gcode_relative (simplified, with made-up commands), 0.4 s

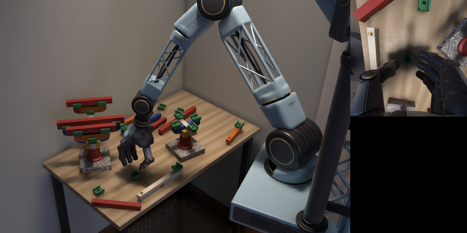R 638 15 76, 10 11 -99, 96 -26 7, 43, tips 0 -34 176, 30 32 178, 0 32 178, -30 32 178. Camera -102 1186 1226, 36 -74 -56, -89 -45 1

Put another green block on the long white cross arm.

G91 G1 X0.7 Y1.1 Z-6.9 A0.1 B0.0 C-0.6 S42.3
